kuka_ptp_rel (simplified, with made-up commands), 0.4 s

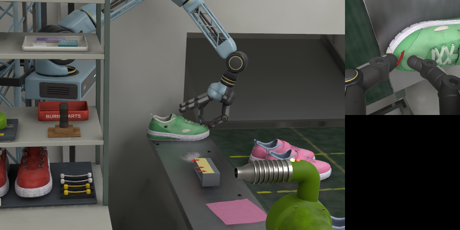R joints -38 55 -34 95 -145 -64 -14, 643 174 77, -37 -1 -93, -93 -2 37, 14, tips 0 -19 176, 30 120 161, 0 17 178, -30 121 160. Torso joints 517. Base. Camera 610 -2107 802, -5 95 -30, 100 6 4

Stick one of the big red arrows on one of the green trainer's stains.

PTP_REL {A1 -2.63, A2 -2.54, A3 -0.44, A4 2.61, A5 0.21, A6 1.08, A7 1.19}
GRIP(17.7)
SET_index({index_x 0.0, index_y 1.9, index_z -1.1})
SET_ring({ring_x 0.0, ring_y 0.9, ring_z -0.3})
